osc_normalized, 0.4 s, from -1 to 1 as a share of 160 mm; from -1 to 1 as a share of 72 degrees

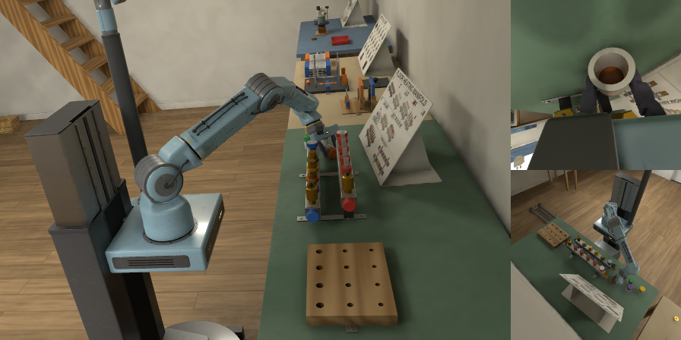R 536 435 842, 35 -39 -86, 88 44 16, 41. Base. Camera 536 -1172 1591, -15 89 -44, 99 11 -11

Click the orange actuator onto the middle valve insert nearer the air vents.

[-0.117, 0.030, 0.228, 0.015, -0.002, -0.021, 0.14, 0.000, 0.000, 0.000]
